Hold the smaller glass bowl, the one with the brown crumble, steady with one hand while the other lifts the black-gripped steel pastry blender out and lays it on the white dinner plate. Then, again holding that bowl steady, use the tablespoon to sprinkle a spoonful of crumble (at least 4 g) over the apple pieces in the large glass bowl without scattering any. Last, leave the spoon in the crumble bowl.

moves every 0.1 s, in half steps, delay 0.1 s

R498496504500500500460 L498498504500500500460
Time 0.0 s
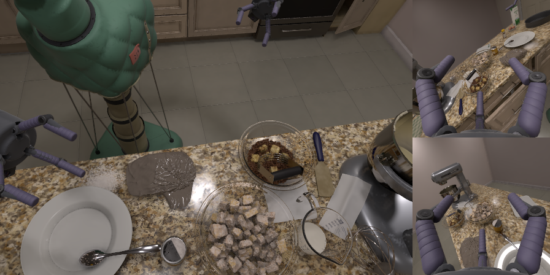C560 R456590284592507461463477410102e397502336 L547605398471507405404501529102e518532485

R509500509501498503460 L503502499502500496460
R525508517502494510460 L511510492508502493460
R551520528505488521500 L523524481514504485500
R576532541507482530500 L537540472523506478500
R596540549509478539460 L546552463528506472460
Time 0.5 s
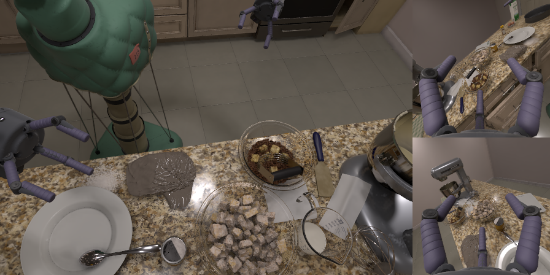C560 R461592287592513464468476408089e398502337 L549607396470513405405504531092e519532484

R606546557509476543473 L552560459534506468474
R610548561508474545500 L554562456535506466500
R611550564508474547500 L556562457536506465500
R612550562503474547500 L557562455535508466500
R614550563500474547500 L557562455536508465500
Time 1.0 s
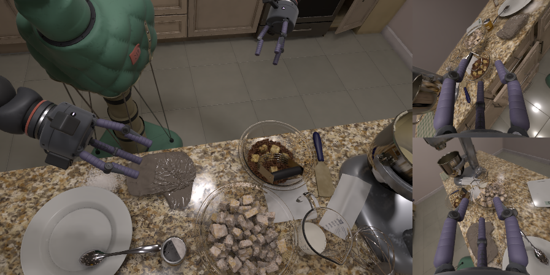C560 R482601297589541480490476404053e405498340 L559620388471539412409516537058e521535475

R616550562496476547500 L555564454535508466500
R618550563492476546500 L553564453536506465500
R618550563488478545500 L552568452536506465500
R617550565483480545500 L548572450534506464500
R618550563479482545500 L541578447533506465500
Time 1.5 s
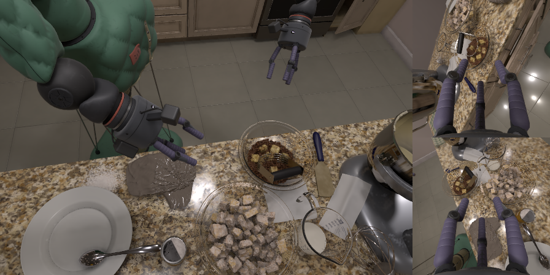C560 R504612308575566492513473405053e416499339 L570633378478564426416526547058e524541463

R618550563477484544500 L531584444533506467500
R616550562474486543500 L520578447528506472500
R612546562473490540500 L507566456523504478500
R608544560470494536500e606574548 L500546469515502483500
R609544558465498534500 L498526483
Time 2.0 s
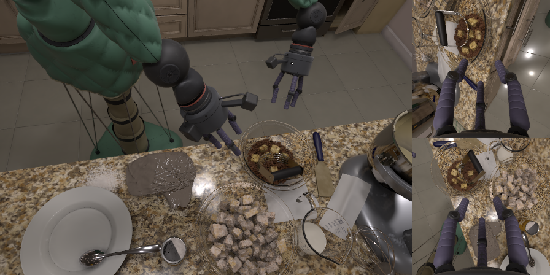C560 R528622319554583486532465412053e435506342 L575648368489580441423531556058e524550450

R614546559461504532500
R619548557458510530500
R618546554458514525500
R614546550457518523500 L498496504
R604550538457520518500
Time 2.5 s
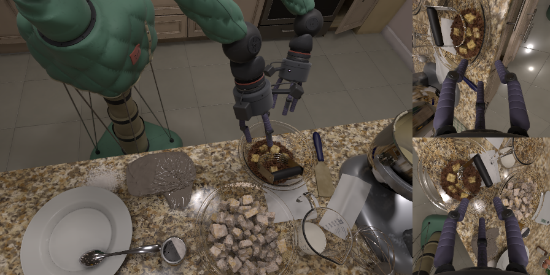C560 R550632329534587463538452421053e459521353 L575651366491582443424532557058e523551447

R592562514458522517500
R574574491461520514500
R551572470470516510500
R530560464478510507500
R511538470487506503500
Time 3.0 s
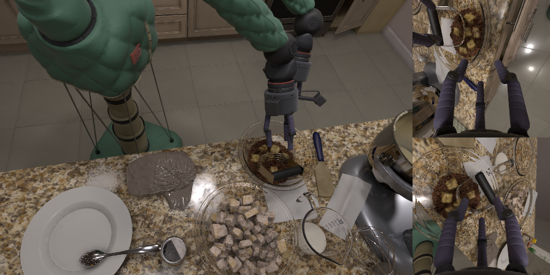C560 R566644330519578440534437430053e482543364 L575651366491582443424532557058e523551447

hold
hold
hold
hold
hold
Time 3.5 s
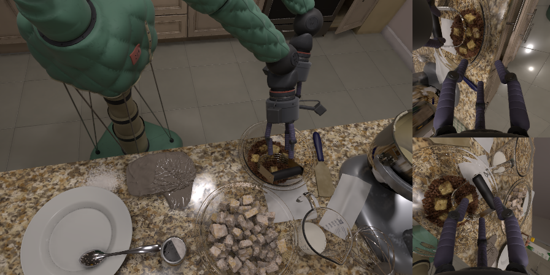C560 R567648327517575436534435432053e486550365 L575651366491582443424532557058e523551447

hold
L496494503
R496494500 L495494502
hold
hold
hold
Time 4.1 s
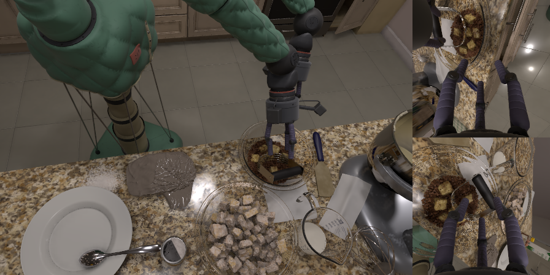C560 R567648327517575436534435432053e485550365 L575650367491582443424532557058e523550447

R498498499 L497498501
R500508491 L496508494
R502520479501502498500 L495518484
R505532469 L492530476
R505540460502504496500 L493534470
R507542456 L491538469
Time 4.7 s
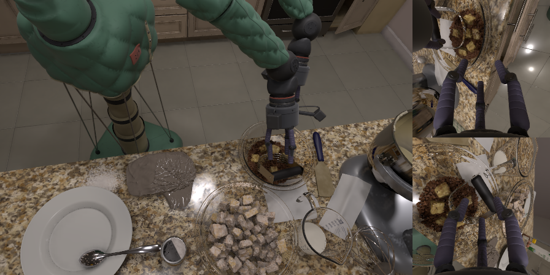C560 R568651324517575437533435431053e486553363 L574654364491582443424532557058e523553445

R506544458502504496500 L491538469500500500500
R507540461 L490536470
R507534465500502496500 L491534473
R504524475499502497500 L494522481
hold
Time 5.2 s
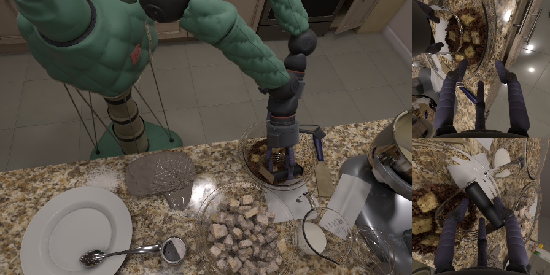C560 R569660316517576437530435430053e488561360 L573661358491582443424531557058e523561440

hold
R497496501500500500460
R496496503500500500460
R496496503500500500460
hold
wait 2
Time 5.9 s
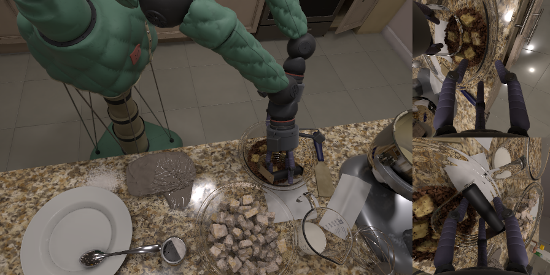C560 R570661314517576437530435430053e488563359 L573662357491582443424531557058e522563439

hold
R497496501500500500460
R495502504500500500461
hold
hold
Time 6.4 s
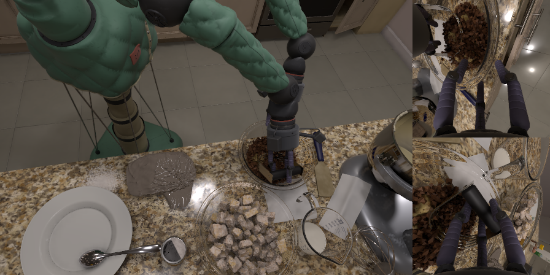C560 R570661314517575437530435430037e488563359 L573662357491582443424531557058e522563439

hold
L497496501500500500460
L497496501500500500460
L497496501500500500460
L496496503500500500460
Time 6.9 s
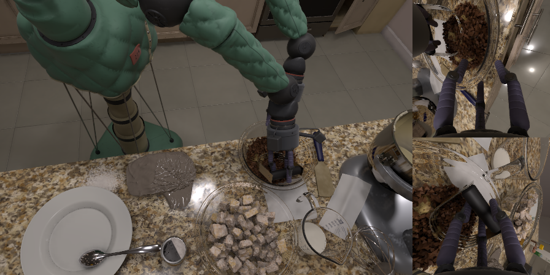C560 R570661314517575436529435430037e488563359 L573662357491582443424531557055e522563439

L496498503500500500460
hold
hold
hold
hold
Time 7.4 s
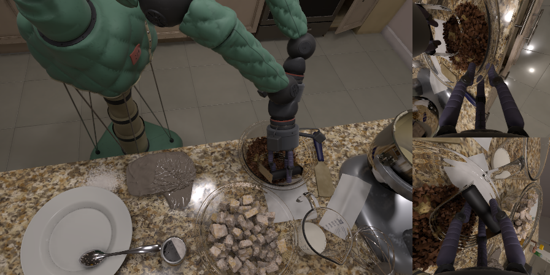C560 R570661314517575436530435430037e488563359 L573662357491582443424531557026e522563439

hold
hold
hold
hold
hold
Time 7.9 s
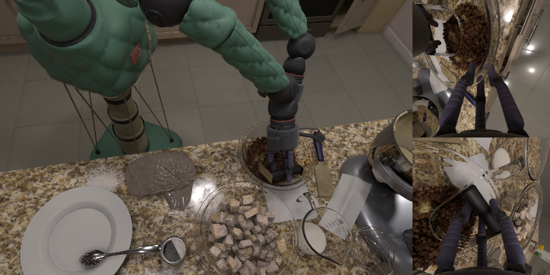C560 R570661314517575436530435430037e488563359 L573662357491582443424531557026e522563439

hold
hold
hold
hold
hold
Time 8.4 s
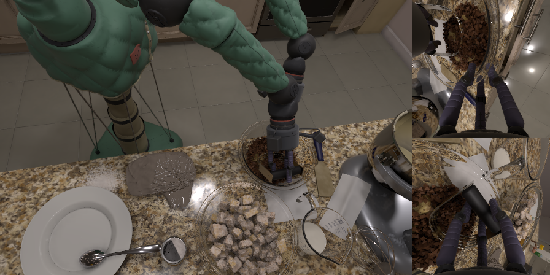C560 R570661314517575437530435430037e488563359 L573662357491582443424531557026e522563439

hold
hold
hold
hold
hold
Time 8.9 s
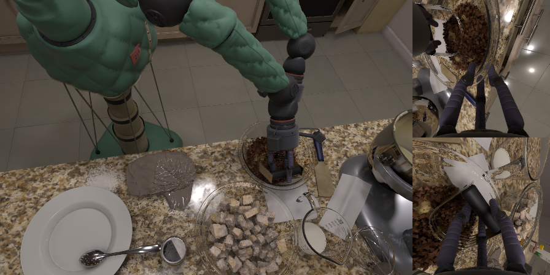C560 R570661314517575437530435430037e488563359 L573662357491582443424531557026e522563439

hold
hold
hold
hold
hold
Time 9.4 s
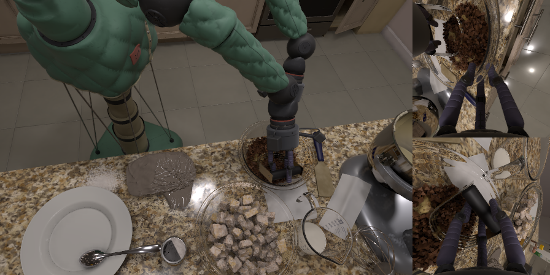C560 R570661314517575437530435430037e488563359 L573662357491582443424531557026e522563439

hold
hold
hold
hold
hold
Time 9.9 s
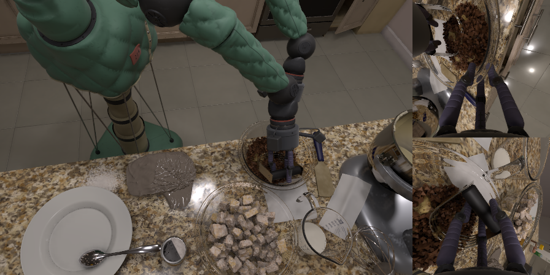C560 R570661314517575436530435430037e488563359 L573662357491582443424531557025e522563439

hold
hold
hold
hold
hold
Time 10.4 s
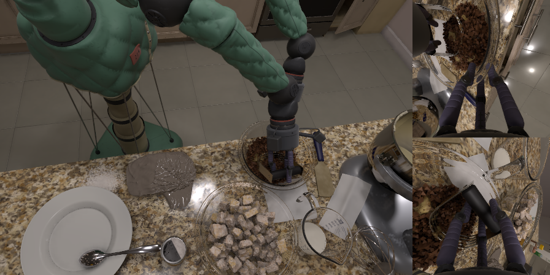C560 R570661314517575436529435430037e488563359 L573662357491582443424531557025e522563439

hold
hold
hold
hold
hold
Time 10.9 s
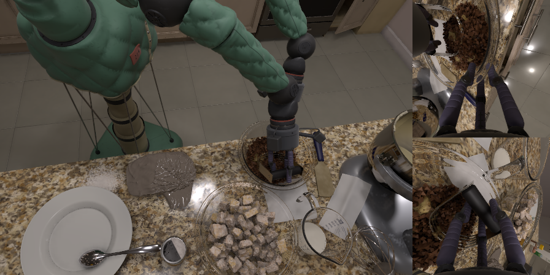C560 R570661314517575436529435430037e488563359 L573662357491582443424531557025e522563439

hold
hold
hold
hold
hold
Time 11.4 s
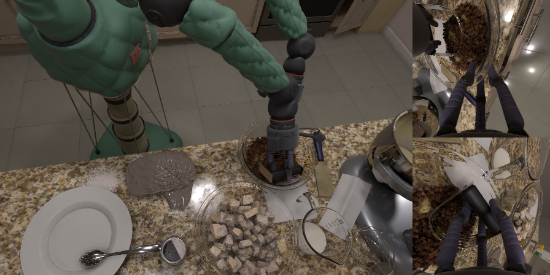C560 R570661314517575436529435430037e488563360 L573662357491582443424531557025e522563439

hold
hold
hold
hold
hold
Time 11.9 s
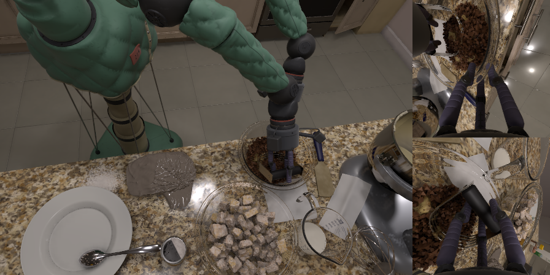C560 R570661314517575436529435430037e488563360 L573662357491582443424531557025e522563439

hold
hold
hold
hold
hold
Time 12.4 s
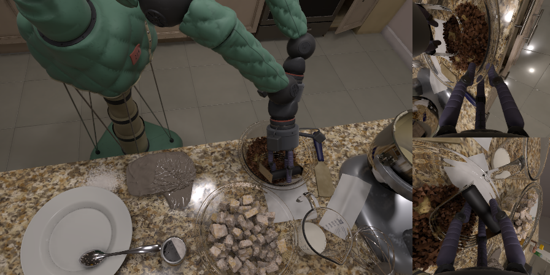C560 R570661314517575436529435430037e488563360 L573662357491582443424531557025e522563439

hold
hold
hold
hold
hold
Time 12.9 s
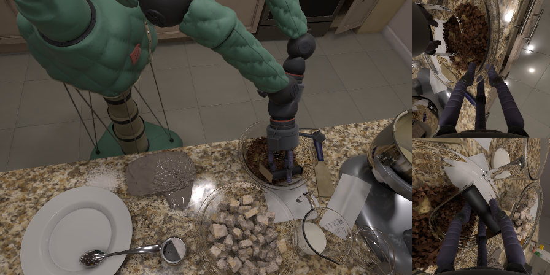C560 R570661314517575436529435430037e488563360 L573662357491582443424531557025e522563439

hold
hold
hold
hold
hold
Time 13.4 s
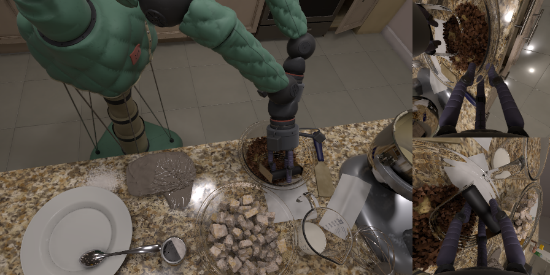C560 R570661314517575436529435430037e488563360 L573662357491582443424531557025e522563439

hold
hold
hold
hold
hold
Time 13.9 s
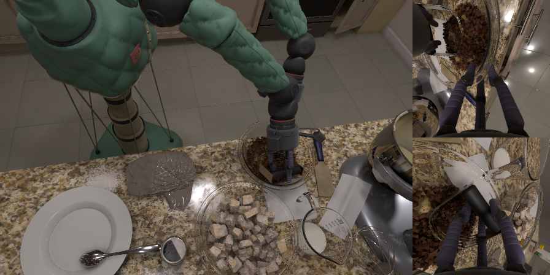C560 R570661314517575436529435430037e488563360 L573662357491582443424531557025e522563439

hold
hold
hold
hold
hold
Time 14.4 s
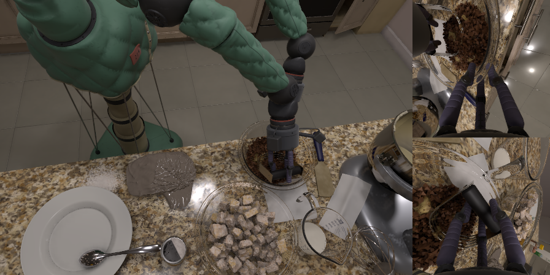C560 R570661314517575436529435430037e488563360 L573662357491582443424531557025e522563439

hold
hold
hold
hold
hold
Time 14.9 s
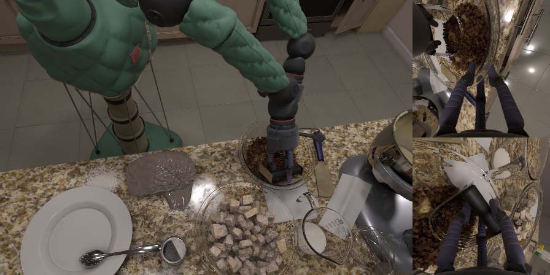C560 R570661314517575436529435430037e488563360 L573662357491582443424531557025e522563439

hold
hold
hold
hold
hold
